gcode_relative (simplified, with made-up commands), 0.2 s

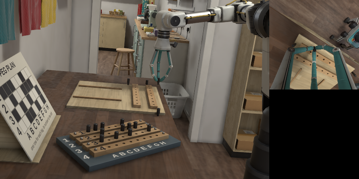R 373 -546 76, 0 0 -100, -12 99 0, 9, tips 0 -9 198, 10 5 199, -10 6 199. Base. Camera 471 1026 453, 1 -96 -27, -100 -3 9

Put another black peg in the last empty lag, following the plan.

G91 G1 X11.8 Y34.1 Z11.0 A0.0 B0.0 C0.0 S0.0
